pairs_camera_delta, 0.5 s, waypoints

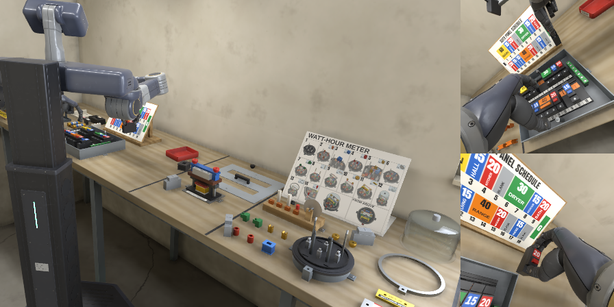R -531 -167 1821, -8 94 33, 72 -17 67, 39, tips 15 17 124, 24 71 125, 6 71 125, -10 42 56, -22 42 51. L -795 -164 1717, -9 94 34, -60 22 -77, 80, tips 15 1 124, 24 -95 125, 7 -94 125, -10 -40 66, -21 -39 60. Base. Camera 658, 9 -94 -34

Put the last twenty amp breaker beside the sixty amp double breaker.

R: position x=-73 y=-18 z=+31 rotation rx=+1.0 ry=-7.2 rz=-2.3 grip=-15 thumb thumb_x=+2 thumb_y=+20 thumb_z=-4 index index_x=-1 index_y=-12 index_z=-3 middle middle_x=+0 middle_y=-9 middle_z=-3 ring ring_x=+0 ring_y=-1 ring_z=+0 little little_x=+1 little_y=-1 little_z=+1 | L: position x=-1 y=+0 z=+0 grip=+1 thumb thumb_x=+0 thumb_y=+0 thumb_z=-1 index index_x=+0 index_y=+0 index_z=+0 middle middle_x=+0 middle_y=+0 middle_z=+0 ring ring_x=+0 ring_y=+0 ring_z=+0 little little_x=+0 little_y=+0 little_z=+0 | base forward=+0 left=+0 turn_left=+0.0
